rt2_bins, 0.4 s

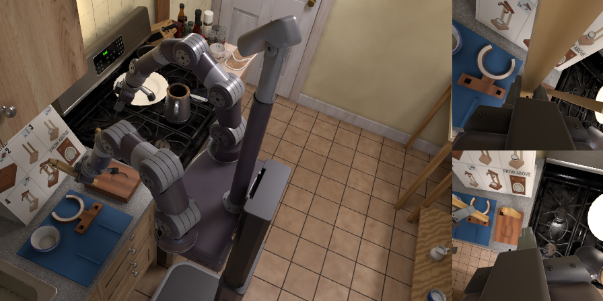R 524 -213 1236, 38 16 -91, 40 -91 1, 0. L 536 47 1088, 56 -12 -82, 29 -90 33, 27. Base. Camera -175 718 2355, 16 -63 -76, -91 -39 13

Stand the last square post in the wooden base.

0 129 127 128 128 128 128 255 157 90 106 155 105 100 254 128 128 128
